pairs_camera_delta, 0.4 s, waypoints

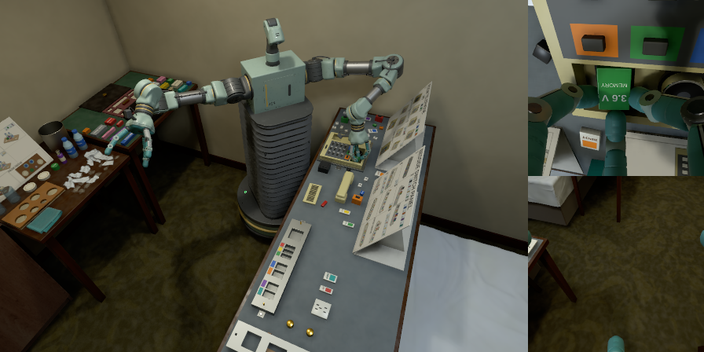R -435 -65 1142, -11 96 -25, -79 7 61, 142, tips 0 -82 147, 71 41 147, -71 41 147. L 466 -89 1653, 20 85 49, -5 -49 87, 18, tips 0 20 146, 19 -12 147, -8 -5 142. Base. Camera 1182, -6 -70 -71

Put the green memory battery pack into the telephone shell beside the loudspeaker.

R: position x=+0 y=+0 z=+0 rotation rx=-0.2 ry=+0.1 rz=+0.1 thumb thumb_x=+0 thumb_y=+0 thumb_z=+0 middle middle_x=+0 middle_y=+0 middle_z=+0 | L: position x=+0 y=+0 z=+0 rotation rx=-0.1 ry=-0.3 rz=-0.2 grip=+7 thumb thumb_x=+0 thumb_y=+5 thumb_z=+0 index index_x=+3 index_y=-2 index_z=+0 middle middle_x=-3 middle_y=-2 middle_z=+0 | base forward=+0 left=+0 turn_left=+0.0
